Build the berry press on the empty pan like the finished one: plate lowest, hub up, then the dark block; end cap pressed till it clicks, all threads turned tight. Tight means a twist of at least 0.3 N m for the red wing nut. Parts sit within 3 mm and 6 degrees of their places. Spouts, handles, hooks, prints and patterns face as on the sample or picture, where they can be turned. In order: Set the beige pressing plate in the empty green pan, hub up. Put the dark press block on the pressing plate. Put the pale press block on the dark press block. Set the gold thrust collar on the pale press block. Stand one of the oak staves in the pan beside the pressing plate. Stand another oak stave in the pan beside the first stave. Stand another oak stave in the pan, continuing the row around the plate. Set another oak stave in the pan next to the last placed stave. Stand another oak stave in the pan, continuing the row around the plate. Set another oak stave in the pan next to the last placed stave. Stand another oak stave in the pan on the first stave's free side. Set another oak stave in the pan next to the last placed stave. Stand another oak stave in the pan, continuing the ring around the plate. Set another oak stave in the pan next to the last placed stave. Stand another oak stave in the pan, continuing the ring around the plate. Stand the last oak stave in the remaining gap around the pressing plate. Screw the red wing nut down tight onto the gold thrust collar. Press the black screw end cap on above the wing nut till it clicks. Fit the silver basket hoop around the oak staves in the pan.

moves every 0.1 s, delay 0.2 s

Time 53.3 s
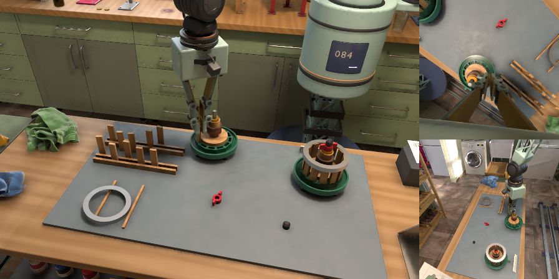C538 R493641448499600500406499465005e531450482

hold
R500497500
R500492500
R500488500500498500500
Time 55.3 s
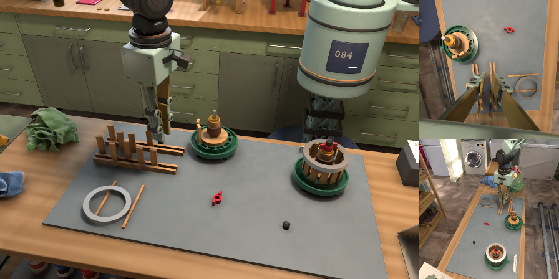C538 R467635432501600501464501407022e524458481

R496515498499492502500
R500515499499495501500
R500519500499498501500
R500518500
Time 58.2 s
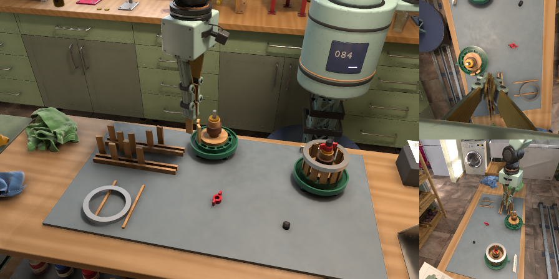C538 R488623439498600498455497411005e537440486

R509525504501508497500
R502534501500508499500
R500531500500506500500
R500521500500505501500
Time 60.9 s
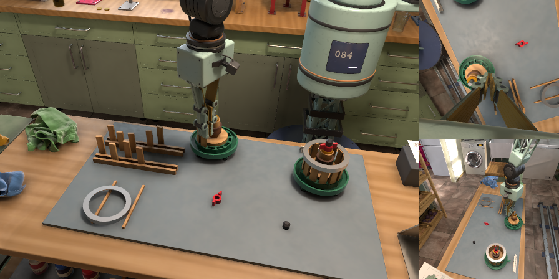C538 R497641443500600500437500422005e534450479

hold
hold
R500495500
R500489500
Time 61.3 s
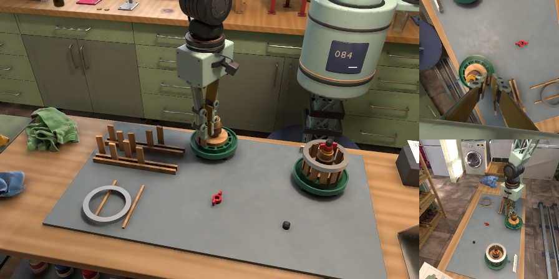C538 R497641443500600500437500422014e533450479

R499480500500497500500
R495476502500495500500
R484482506500493500500
R472492511500492499500
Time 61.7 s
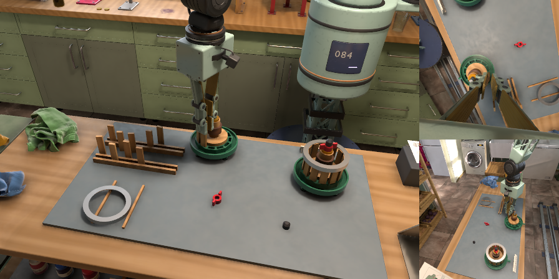C538 R497636443499600500439499421014e535447480

R461503515500490499500
R455507518500490500500
R453508519500490501500
R454509518501490501500
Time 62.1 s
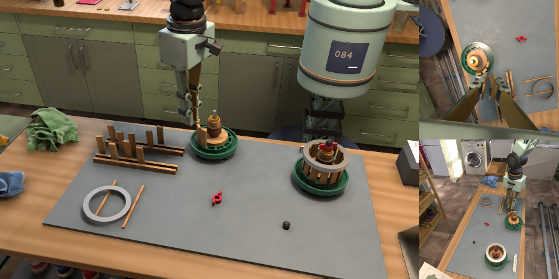C538 R484633448500600499449500414014e531446486

R464512514500491501500
R475515510500492501500
R488516506500495502500
R495514501500497502500
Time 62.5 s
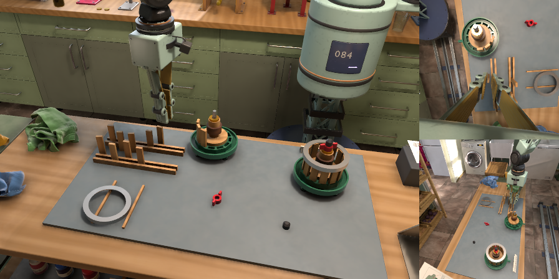C538 R467637455502600500462500408014e519453492

R500512500
R500511500
R501510500
R501510500
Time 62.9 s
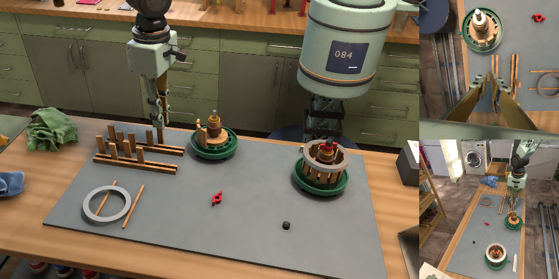C538 R465643456501600500465500406014e515458492

R500510500
R500508500
hold
hold
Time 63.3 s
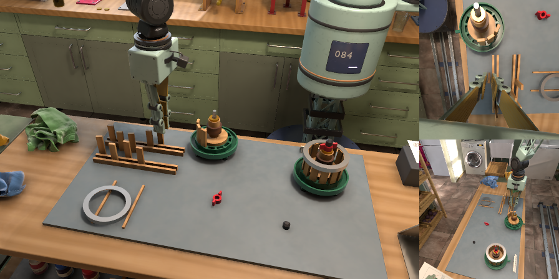C538 R465647456500600500465500406014e514460491

hold
R500500499500501500500
R501500499500502500500
hold
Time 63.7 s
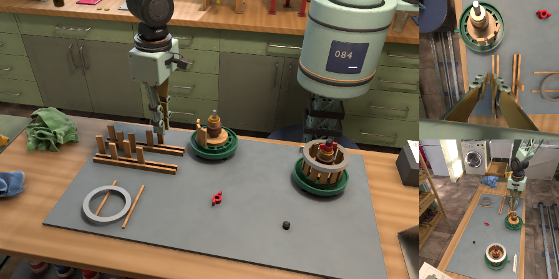C538 R465648456500600500465500406014e514461490

R501500500500501500500
hold
R500500500500501500486
R500500500
hold
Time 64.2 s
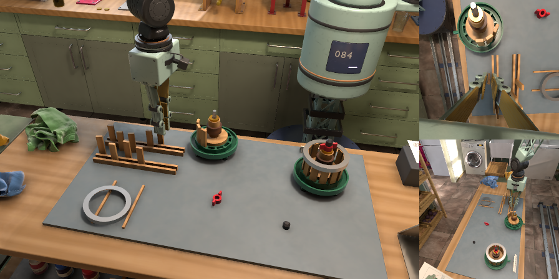C538 R466648455500600500463500407014e514461490

hold
hold
hold
R500497500
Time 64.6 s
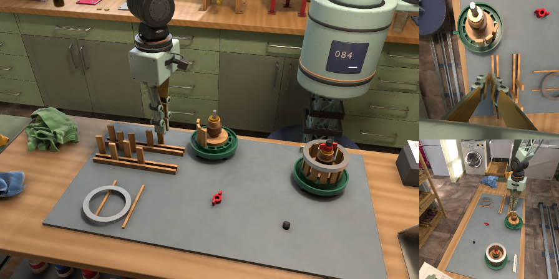C538 R466648455500600500463500407006e514461490

R500491500
R501479500500499500500
R503466499500498500500
R510457496501496500500
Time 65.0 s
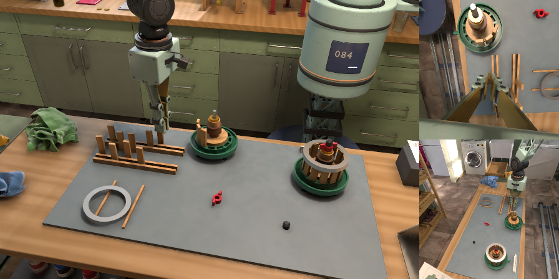C538 R466646455500600500463500407005e515460491

R522456492501495499500
R535463487501495499500
R544471483501495499500
R549477481501495499500
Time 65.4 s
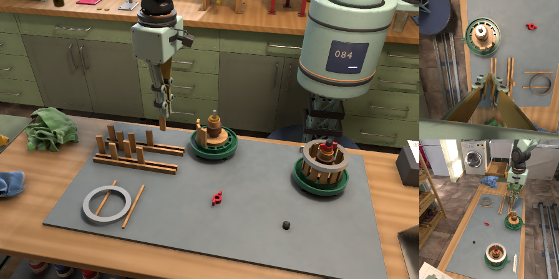C538 R470630454499600499467499406005e523448493

R550479481501495498500
R547485483500495498500
R542496485500495498500
R531515489500496498500
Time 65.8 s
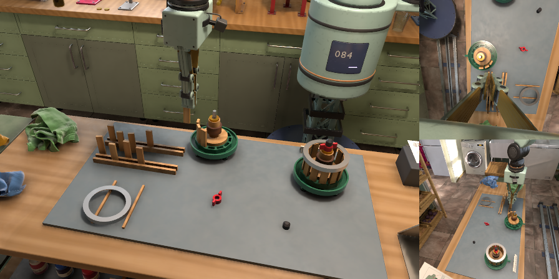C538 R489619447498600500474500403005e539436490

R518532493500496498500
R507541497499496498500
R503537499499497499500
R501525500499498500500
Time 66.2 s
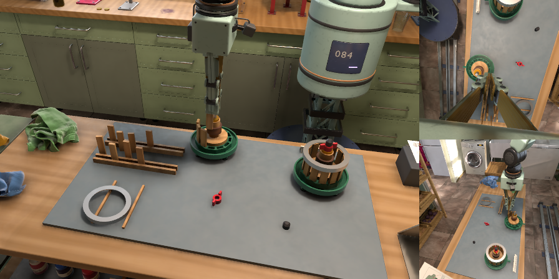C538 R502621442499600501479500402005e544437484

R500515500
R500507501500499500500
R500502500
hold
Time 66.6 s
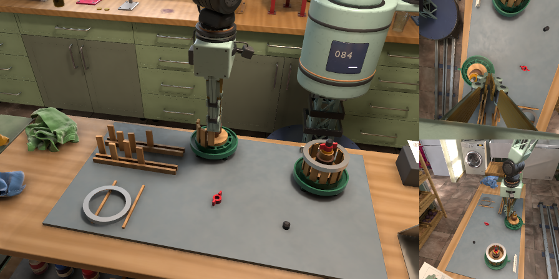C538 R503635441500600500484500401005e539445479

hold
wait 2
R501503500
R501507500
R501510499
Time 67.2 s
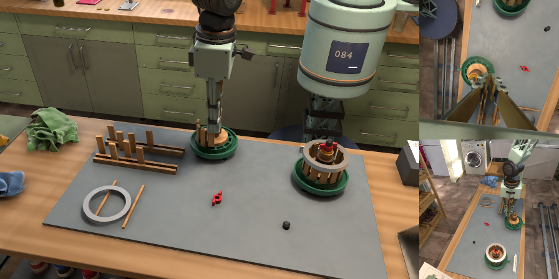C538 R503636441500600500484500401005e539445479

R500511499
R500510500
R500508500
R500504500
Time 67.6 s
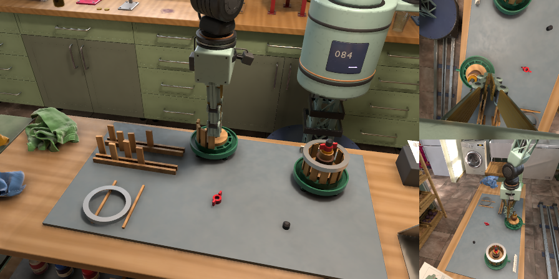C538 R503639441500600500484500401005e538448477

hold
hold
R500501500499500500510
R500501500499500500508
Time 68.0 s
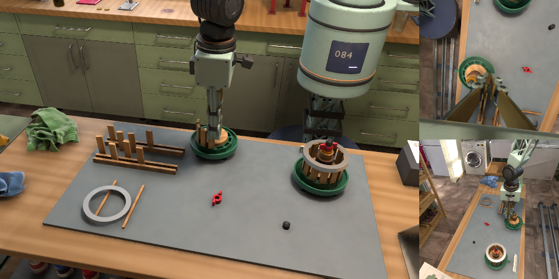C538 R503641441500600500484500401005e537449476

hold
R500501500
R500499500
R500495500
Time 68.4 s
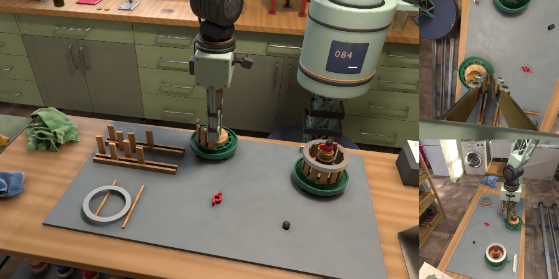C538 R503642441500600500484500401014e537449477

R500488500
R500477500
R498471501501501500509
R489475503501502500500
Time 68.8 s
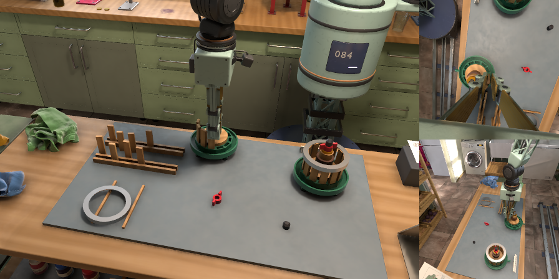C538 R503639441500600499484499401014e537448477

R479485505
R466497507500502500500
R457505509500502500500
R450509510500502500500
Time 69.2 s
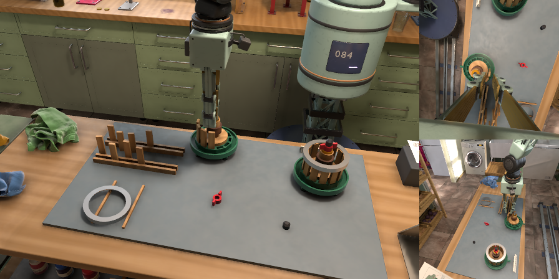C538 R499630442500600500483500402023e539442483

R449510511500502500500
R449509511500502501500
R450511511500502502500
R455512509500502502500
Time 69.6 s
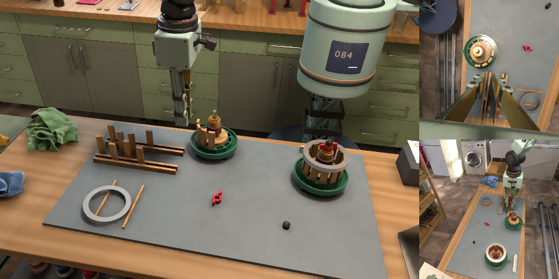C538 R480632446501600500480500402023e528448487

R462514509500502502500
R476518505
R489522503
R498521500
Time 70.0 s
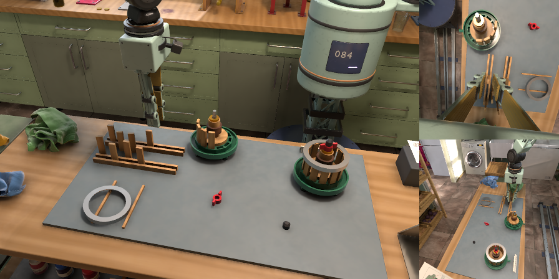C538 R461637450502600500477501403023e517457491

R500520500
R501514499
R501509499
hold
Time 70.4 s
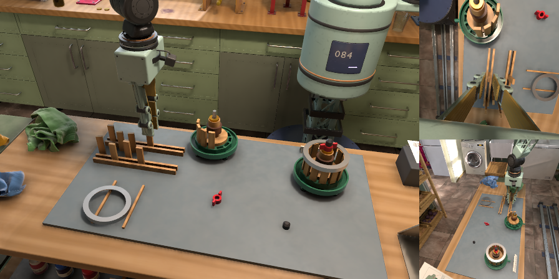C538 R458645451501600500477500403023e512464489

R500501500
hold
hold
R500500500500500500477
hold
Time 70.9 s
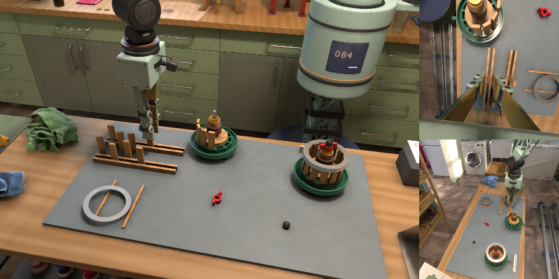C538 R458648451500600500477500403023e512465489

hold
hold
hold
hold
